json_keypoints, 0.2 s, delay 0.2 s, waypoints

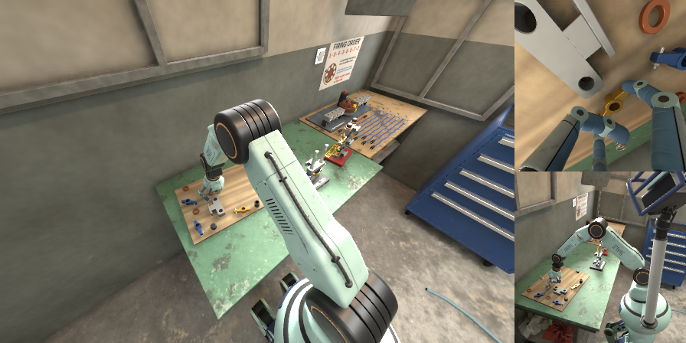R 564 25 23, 19 6 -98, 94 28 20, 65, tips 0 29 103, 42 21 147, -42 21 147. Base. Head -37 47. Camera 38 162 709, 55 -42 -73, -61 -80 0
{"arm": {"points": [541.4, 17.4, 140.4, 524.3, 13.2, 14.3, 604.3, 36.7, 31.5], "thumb": [0.0, 28.6, 102.6], "index": [41.6, 20.7, 147.1], "middle": [-41.6, 21.2, 147.1]}, "base": [0.0, 0.0, 0.000], "head": [-0.652, 0.815]}

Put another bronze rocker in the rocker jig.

{"arm": {"points": [540.9, 17.9, 140.5, 530.5, 15.7, 15.9, 596.8, 35.2, 30.0], "thumb": [0.0, 28.5, 101.7], "index": [28.8, 18.2, 145.2], "middle": [-29.0, 17.9, 145.8]}}
